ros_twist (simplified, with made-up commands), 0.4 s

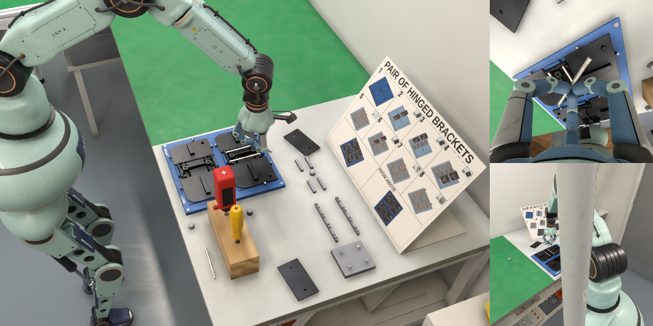R 535 -204 880, 1 6 -100, -86 -52 -3, 5, tips 0 -11 131, 8 6 131, -8 6 131. Base. Camera 152 -1147 1927, 24 63 -74, 93 -36 -1

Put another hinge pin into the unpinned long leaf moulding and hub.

twist: {linear: {x: -0.201, y: 0.021, z: -0.002}, angular: {x: 0.15, y: -0.13, z: 1.37}}
gripper: {position: 0.000}
thumb: {thumb_x: 0.000, thumb_y: 0.005, thumb_z: -0.003}
index: {index_x: -0.005, index_y: -0.004, index_z: -0.006}
middle: {middle_x: 0.004, middle_y: -0.003, middle_z: -0.003}
cmd_vel: {linear: {x: 0.000, y: 0.000}, angular: {z: 0.000}}
